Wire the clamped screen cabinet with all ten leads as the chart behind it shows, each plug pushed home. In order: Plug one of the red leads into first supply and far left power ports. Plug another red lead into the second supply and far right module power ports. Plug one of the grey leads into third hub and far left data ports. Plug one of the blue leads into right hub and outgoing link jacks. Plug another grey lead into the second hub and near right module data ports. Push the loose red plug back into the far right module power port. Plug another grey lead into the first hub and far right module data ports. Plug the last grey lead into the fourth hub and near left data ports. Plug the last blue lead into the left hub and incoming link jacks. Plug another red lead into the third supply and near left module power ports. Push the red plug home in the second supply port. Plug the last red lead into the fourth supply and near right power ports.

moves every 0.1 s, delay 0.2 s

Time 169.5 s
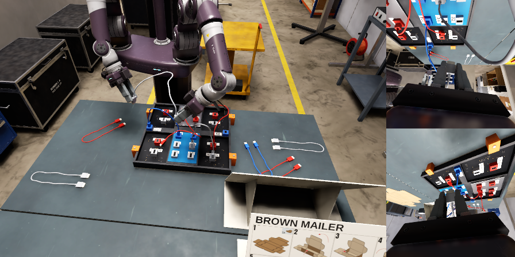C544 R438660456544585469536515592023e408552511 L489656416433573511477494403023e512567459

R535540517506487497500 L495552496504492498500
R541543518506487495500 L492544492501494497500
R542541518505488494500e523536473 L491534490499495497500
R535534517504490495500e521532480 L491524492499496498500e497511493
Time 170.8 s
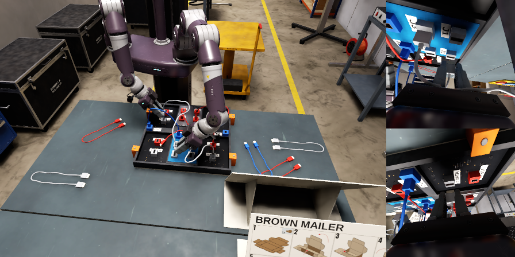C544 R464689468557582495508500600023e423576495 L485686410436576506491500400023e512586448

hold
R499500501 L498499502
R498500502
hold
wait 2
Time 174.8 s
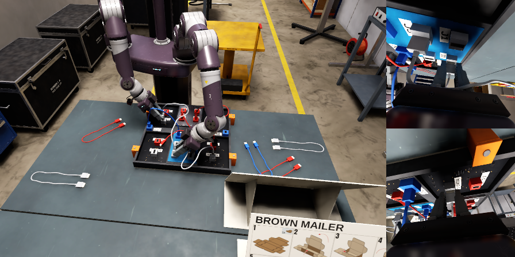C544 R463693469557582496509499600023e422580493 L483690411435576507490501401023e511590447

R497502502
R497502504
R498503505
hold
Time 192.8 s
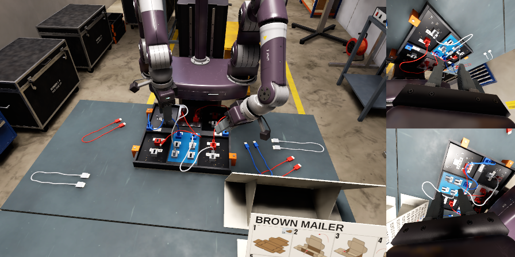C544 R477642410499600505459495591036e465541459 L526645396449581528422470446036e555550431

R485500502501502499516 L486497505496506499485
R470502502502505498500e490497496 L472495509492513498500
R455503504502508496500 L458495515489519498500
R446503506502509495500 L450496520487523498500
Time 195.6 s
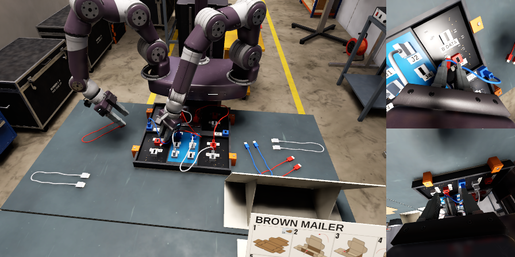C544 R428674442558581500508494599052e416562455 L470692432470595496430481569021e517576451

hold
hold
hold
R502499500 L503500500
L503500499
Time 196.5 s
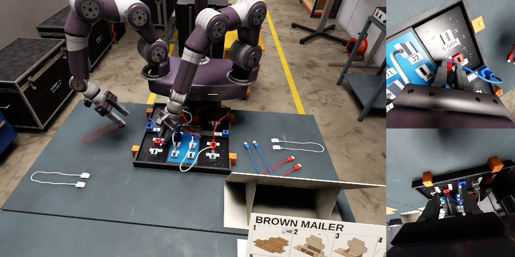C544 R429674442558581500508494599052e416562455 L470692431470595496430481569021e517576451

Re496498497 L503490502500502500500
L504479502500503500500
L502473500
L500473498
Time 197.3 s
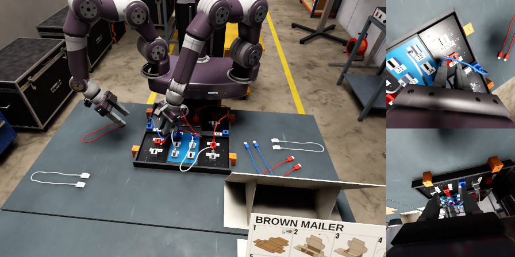C544 R429674442558581500508494599052e415562454 L469679429469595496432481571021e516563449

L486518483500500500500
L492526490
R502499501 L498529496
L501527501
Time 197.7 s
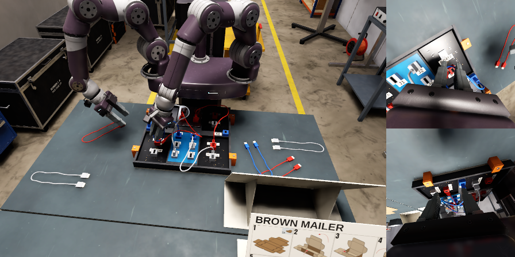C544 R428674442558581500508494599052e415562454 L462684421470595497432481570021e509570443

L503518503
L502508502
L502502501
hold
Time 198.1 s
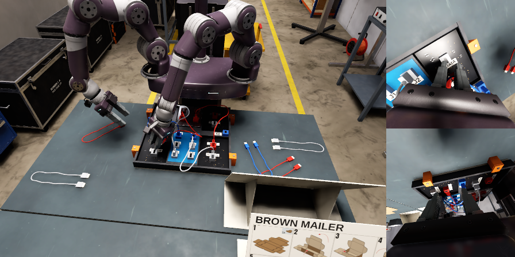C544 R429674442558581500508494599052e415562454 L462693421470595497432481570021e508578442

hold
hold
L501500506502500499503
L502501512503499498500
L506502515504499497500
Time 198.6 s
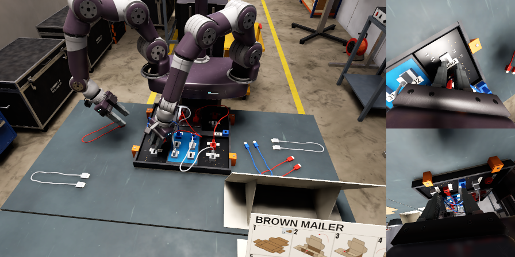C544 R429674442558581500508494599052e415562454 L462694421470595497432481570021e508578442

L509502515504500497500
L509502514504500497500
L510502514503500498500
L511501512502500499500
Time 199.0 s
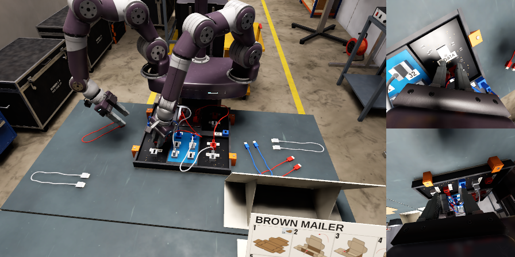C544 R429674442558581500508494599052e415562454 L464695427474597502430480569024e507577443

L512501510
L511502508
L510503507
L507504505
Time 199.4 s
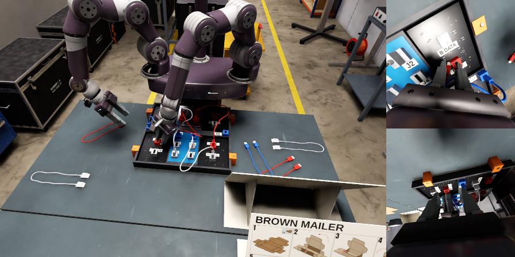C544 R429674442558581500508494599052e415562454 L468696431476597504430479568024e509577445

L504504503
L503504502
hold
L501500501
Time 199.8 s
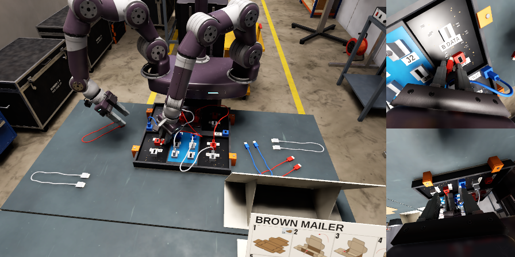C544 R429674442558581500508494599052e415562454 L470697433476597505430479568024e510578446

hold
hold
hold
L501499500504497501500
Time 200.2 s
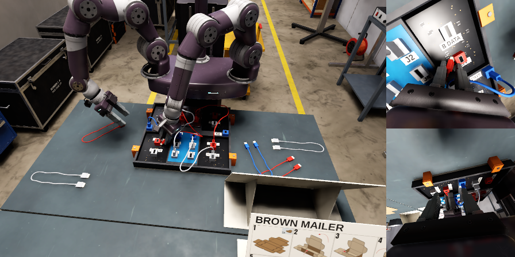C544 R429674442558581500508494599052e415562454 L470698433476597505430479568024e510578446

L501500500509493503500
L502500500511491504500
L501500500511491505500
Re499500500 L501500501510491505500e511509495
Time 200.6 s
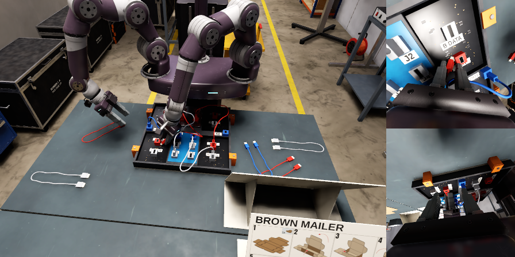C544 R429674442558581500508494599052e415562454 L471698433472595512425470559024e512580443

L501500501509492504500
L501499500507495503500
L501500501504497502500
hold
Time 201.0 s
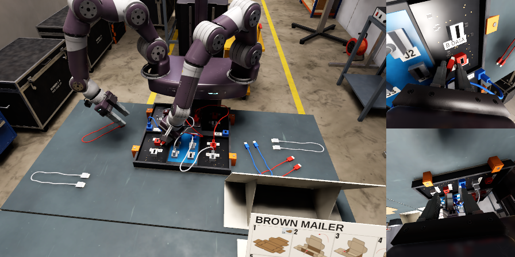C544 R429674442558581500508494599052e415562454 L470698433465591521421459546024e516583441

L501499500
hold
L501499501500500500476
hold
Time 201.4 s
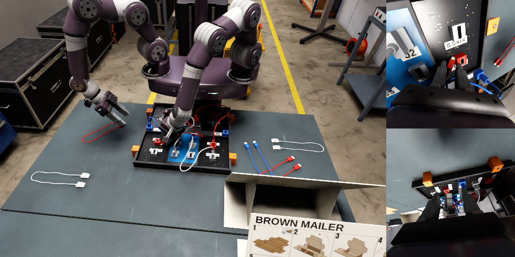C544 R429674442558581500508494599052e415562454 L470698433464591522421458544024e516583441

hold
hold
hold
hold
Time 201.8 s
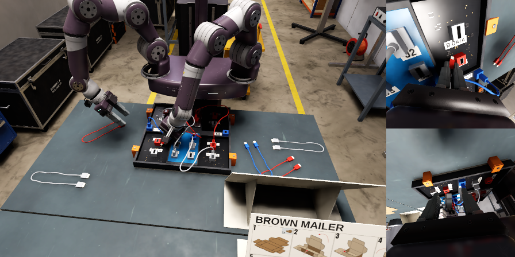C544 R429674442558581500508494599052e415562454 L470698433464591522421458544010e516583441

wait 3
L501494501
L501487501
L500483501502499498500
L499483501504498496500
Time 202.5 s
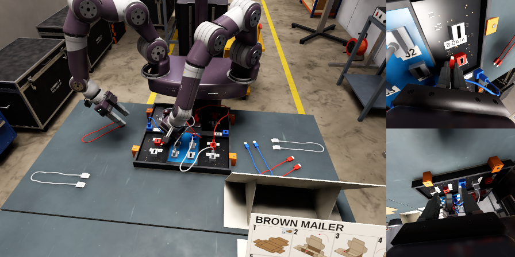C544 R429674442558581500508494599052e415562454 L470696433464591522421458544010e517581441

L497485501506497493500
L496487501508496491500
L495490501509496489500
L495493501510495488500
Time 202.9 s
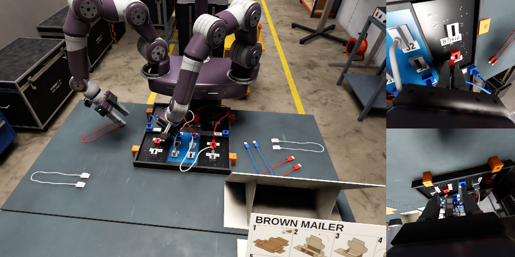C544 R429674442558581500508494599052e415562454 L469689433470592526416461539010e513575439

L495496501510495487500
L495497501510495487500
L495498501510494487500
L495499501509494488500
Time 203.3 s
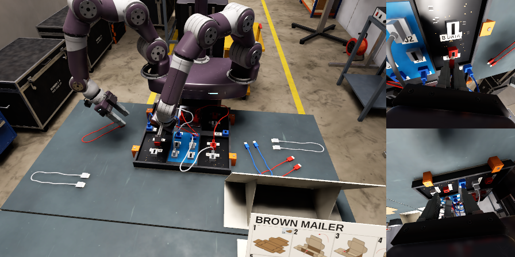C544 R429674442558581500508494599052e415562454 L467687433485591538408473528010e506577435

L495500501509495488500
L495501500509495489500
L496501500509495490500
L497500501508496491500
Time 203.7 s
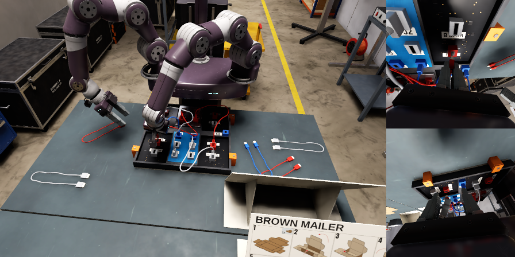C544 R429674442558581500508494599052e415562454 L464687433499587550402489517010e500584431

L498500501505497493500
L499500501503498496500
L500500502502499498500
hold
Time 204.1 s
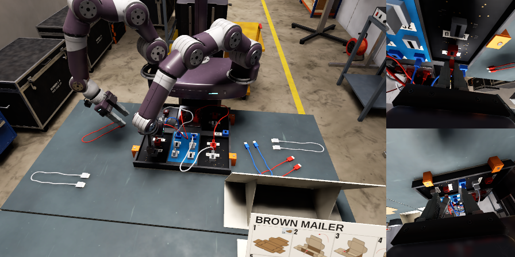C544 R429674442558581500508494599052e415562454 L463687433506581558401500511010e498591429

hold
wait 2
L501500501
L501502502
L501503502
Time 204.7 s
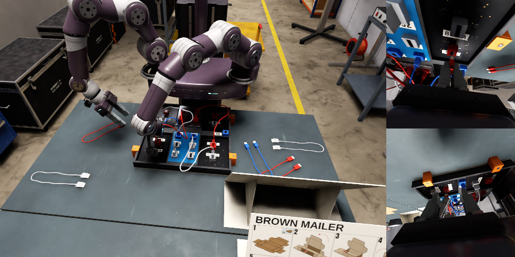C544 R429674442558581500508494599052e415562454 L463688433507580559401501511010e497591428

L501504502499500500500
L501504502
L501504503
L501503502
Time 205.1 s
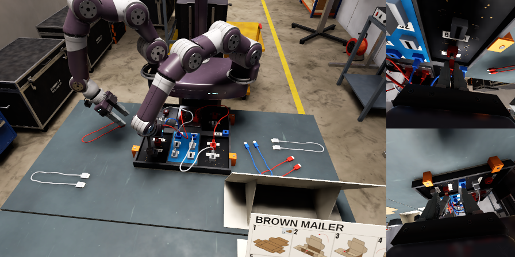C544 R429674442558581500508494599052e415562454 L463690434507581558401501511010e497592429

L501503501
L501504501
L501503501
L500503501499500500500
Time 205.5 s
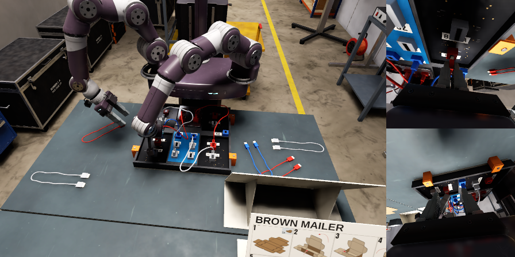C544 R429674442558581500508494599052e415562454 L463691434507581559401501511010e497594429

L500504501
L500504501
hold
hold
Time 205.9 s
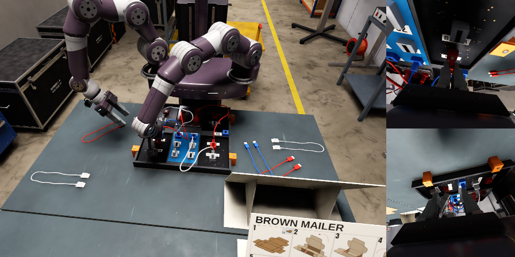C544 R429674442558581500508494599052e415562454 L463692434508581558401502511010e496595429

hold
L500503501
L500505501
L500506501
L500507501
L500508501
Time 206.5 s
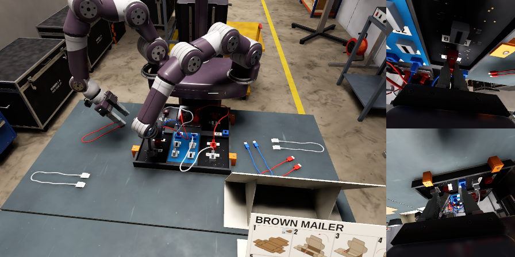C544 R429674442558581500508494599052e415562454 L463693434508581558401502511010e496595429

L500507501
L500507501
hold
hold
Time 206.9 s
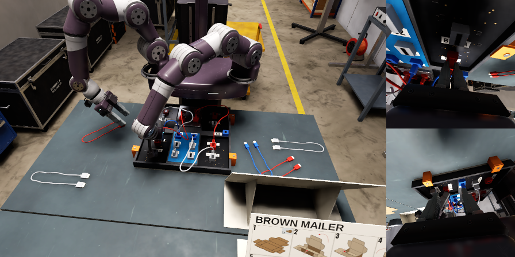C544 R429674442558581500508494599052e415562454 L463694434508580559401502511010e496596428

L502503501499500500500
L505500501500500500520
L505499502
hold
hold
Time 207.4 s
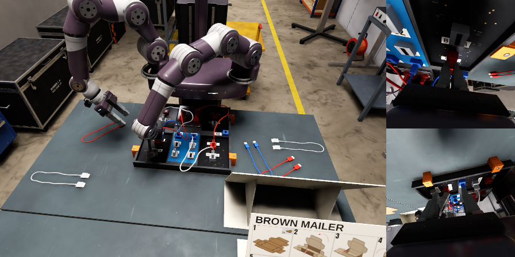C544 R428674442558581500508494599052e415562454 L463694434508580559401502511025e496596428

L501498500
L500493497
L500486493
L500480490
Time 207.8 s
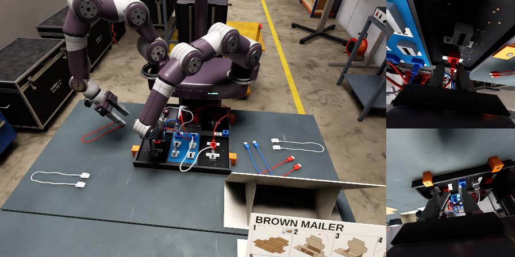C544 R429674442558581500508494599052e415562454 L464693434508580559401502511030e497595428

R501499499500500501484 L499476488500501501506
R500498488499500503500 L497471486500503506500
R498496475497500506500 L494466482499505512500
R498493461495500509500 L493456477497507518500
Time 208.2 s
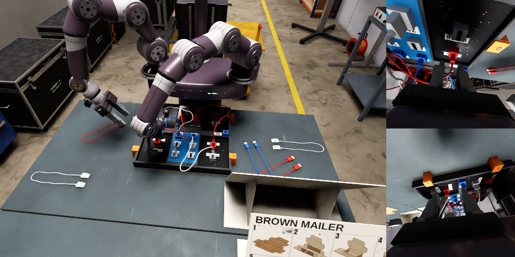C544 R428674441558582500508494599036e416561453 L463685429507581559401500512036e499589427

R499490451494501511500 L493447473495509522500
R500488446492502511500 L494443470493510524500
R501486445491502510500 L496444468490510523500
R503483441489502510500 L499447463486509522500
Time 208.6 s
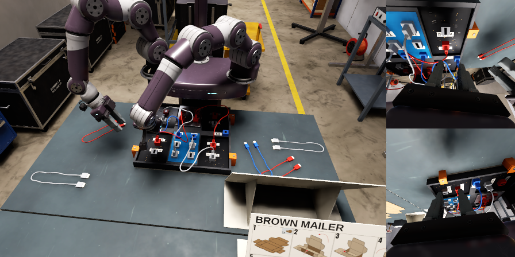C544 R427671423546589495509502600036e425557447 L459665418490583554407474524036e508575426

R505482440488503510500 L504455458484507520500
R506479437487503510500 L512470451481506517500
R508477437486503510500 L519487448480505513500
R510475437485503509500 L524501448480505509500
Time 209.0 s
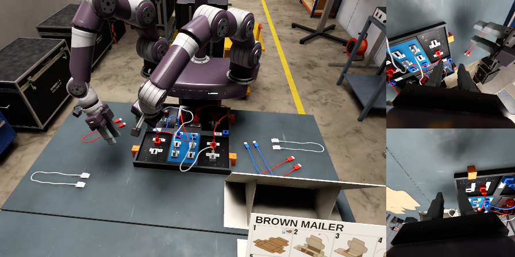C544 R428665398532593480510517598036e434554442 L459644401468587539423453542036e519563427

R512473439485504508500 L527509450481505505500
R511475448486504506500 L525510458483504503500
R510479461489503505500 L520508469487503502500
R506487479493501503500 L512504484492501500500
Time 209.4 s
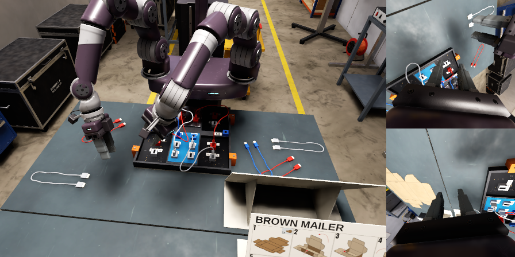C544 R432655371519590461511538592036e442553439 L469645379459590517433458561036e526563423

hold
hold
L500500502500500500500
hold
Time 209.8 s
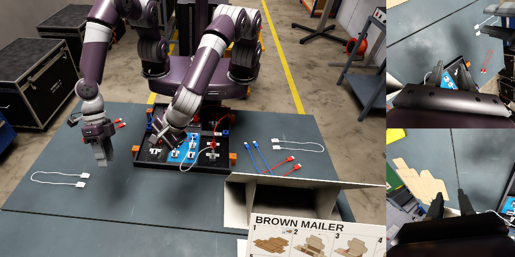C544 R434651363515587454511545589036e444553438 L473647372459591509434463566036e527563422

hold
B500501501
B496504508
R502498501 B489510520
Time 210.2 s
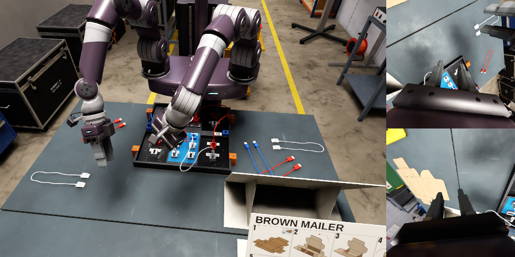C544 R434651363515587454511545589036e444553438 L473647372459591510434463566036e527564422

L503499502 B481517534
B474523547
B467529559
B463532567
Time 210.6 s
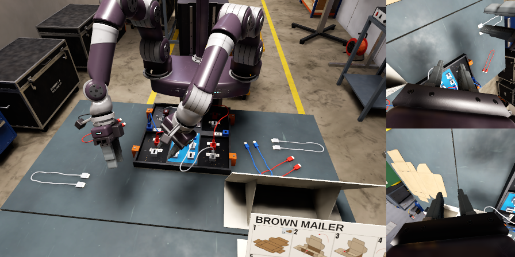C544 R449652363519587455505545589036e457553440 L487647375459591507430463561036e541563432

B459535572
B458536575
B459534573
B461532569
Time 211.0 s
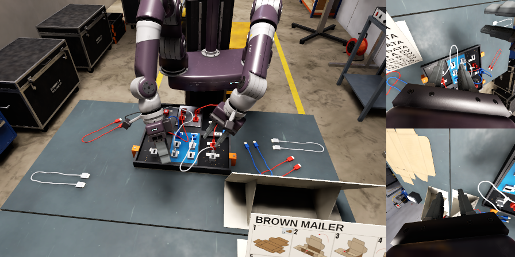C544 R492651370527587460486545588036e484553446 L527647389458591498419463545036e568564456

B466529561
B472525552
B479519539
B487513525
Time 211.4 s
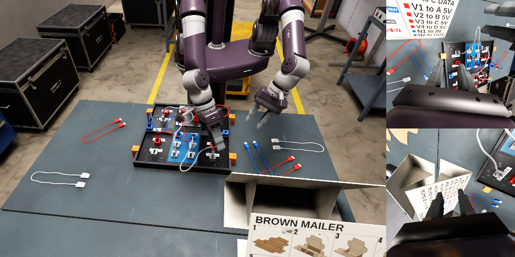C544 R531651385534587465469545584036e506553456 L561647411459590490412463529036e588564481

B494506511
hold
hold
hold
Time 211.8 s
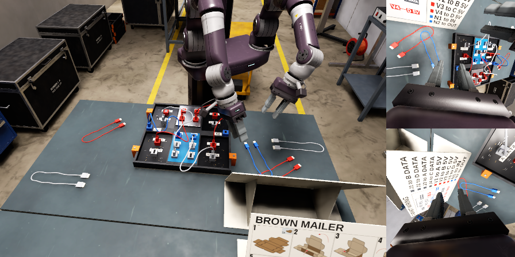C544 R543651391536587468464545582036e512553459 L572647418459590487410463523036e592564488

hold
hold
hold
hold
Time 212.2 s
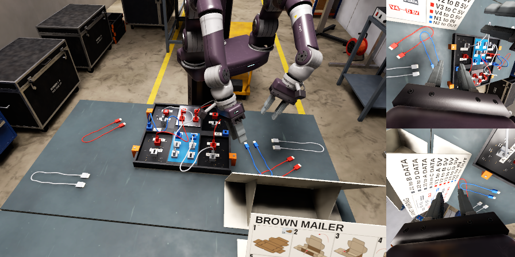C544 R542651390537587468464545582036e512553459 L571647418460591487410463523036e592564488

hold
R513505505501500499500 L506505498498504501500
R527512510502500499500 L513510494496508501500
R540519514503501499500 L521516491494511502500
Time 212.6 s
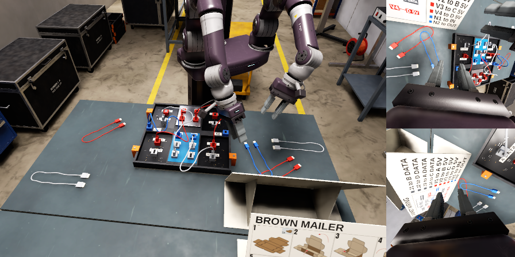C544 R542651390537587468464545582036e513554459 L571647418460591487410463524036e592565487

R547523517504502499500 L526520489492514502500
R550525521505502498500 L527522489490515502500
R549524524505503498500 L527521489489515503500
R543527528506505498500 L527520490488515503500
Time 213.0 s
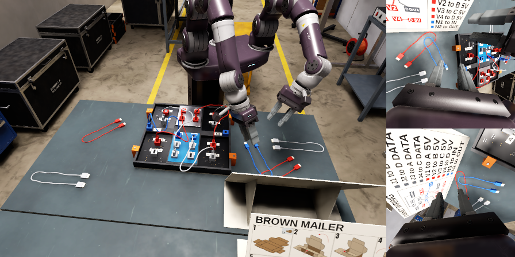C544 R560661396537588472466541585036e523559457 L580655413454588487417464543036e599574482

R539532532508507498500 L527519491487514503500
R534535535510509499500 L524519492486514503500
R531536537511511499500 L521518493485514503500
R529534539511512499500 L518517495485514503500
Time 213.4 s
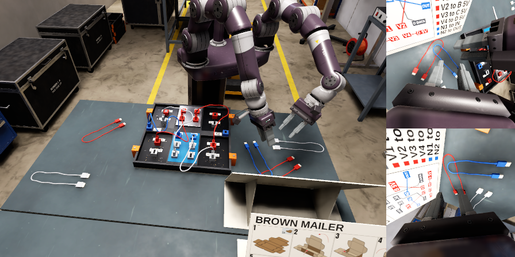C544 R577674408537590478475533591036e535567457 L591664409446583483431469566036e608585478

R529533541511512499500 L515516497485514503500
R530531542511512499500 L510515499485514503500
R531529542511512498500 L505514500485514503500
R532527542511513498500 L501513502485514504500
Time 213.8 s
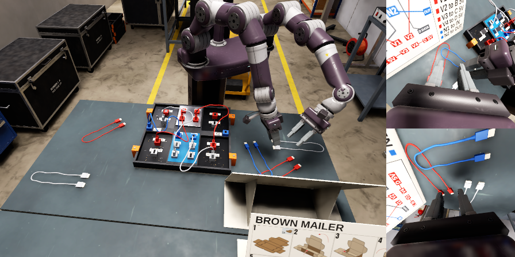C544 R590689424534593486492518598036e548576459 L598672406438575478449483584036e615596477

R531524541510512498500 L498511504486513504500
R525518533508509498500 L498509504489510503500
R516511523505506499500 L497505504492507502500
R508504511502504499500 L497502503
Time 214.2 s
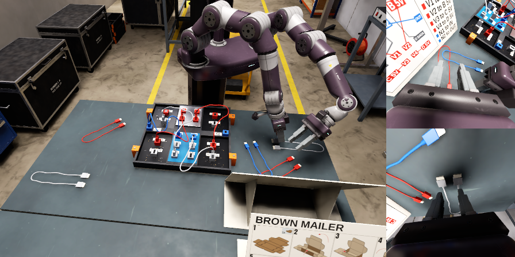C544 R603700441533594494510503599036e559584465 L599677407429566476467499595036e618605477

R502501504
L499499500500500500500
hold
hold
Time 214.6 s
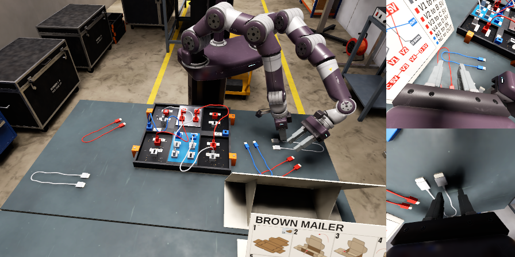C544 R606702445534594495515500599036e560586467 L599678408427564476472504596036e618607477

R499499501
hold
hold
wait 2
R498499501 L498499501
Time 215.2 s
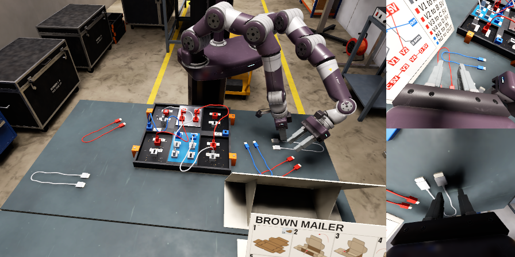C544 R606702445534594495514500599036e560586467 L599678407427564476472504596036e618607477

R497499500 L497499501
hold
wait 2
R499500501500500500497
R497500500500499500500
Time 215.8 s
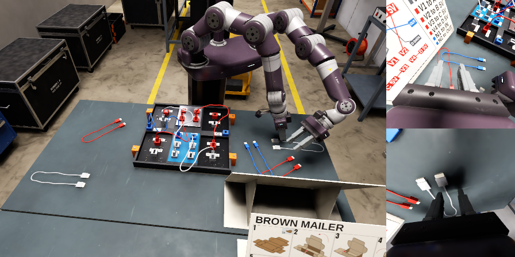C544 R606702445534594495514500599036e560586467 L598678407427564476472504596036e618607477

R495500499500498500500
R494501498500498500500
R494501498500498500500
R494501498500498500500
